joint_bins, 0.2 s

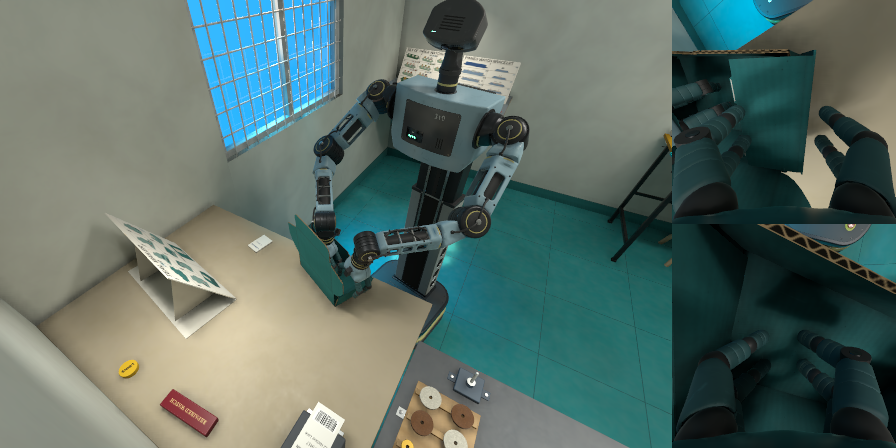R joints 51 19 -78 65 56 -73 -54, 496 -108 817, 1 -1 -100, -20 98 -1, 28, tips 19 -23 131, 19 22 130, -19 22 130, -19 -23 131. L joints 46 11 -53 62 53 -81 -65, 523 47 881, -4 -24 -97, 18 95 -24, 76, tips 19 44 131, 19 -49 131, -19 -46 131, -19 44 131. Torso joints 818. Base. Camera 1019 455 1711, -53 -52 -67, -70 72 0

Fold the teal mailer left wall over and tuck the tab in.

128 128 128 128 128 128 128 67 128 128 128 128 128 128 128 128 128 128 128 128 128 127 128 127 128 129 128 153 128 126 128 128 130 128 128 128 128 128 126 128 128 128 128 128
